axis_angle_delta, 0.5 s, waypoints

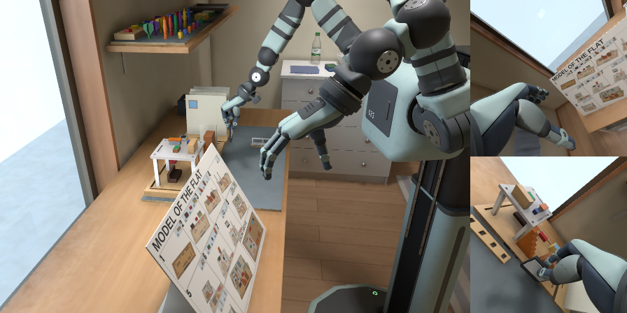R 479 -364 933, -1 0 -100, 98 -21 -1, 0, tips 13 32 105, 14 46 106, 5 37 55, -8 35 49. L 434 357 1160, 0 0 -100, -100 0 0, 81, tips 13 10 103, 18 -89 104, 3 -89 105, -11 -90 102. Base. Camera 582 888 1458, -8 -89 -46, -100 10 -1

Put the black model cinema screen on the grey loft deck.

right position: 18.5 7.3 5.5; rotation: -0.20 -0.95 -0.23 0.2; thumb: 0.1 0.7 -0.2; index: 0.1 -0.7 -0.2; middle: 0.0 0.0 0.0; ring: 0.0 0.0 0.0
left position: 0.0 0.0 0.0
base: 0.0 0.0 0.0
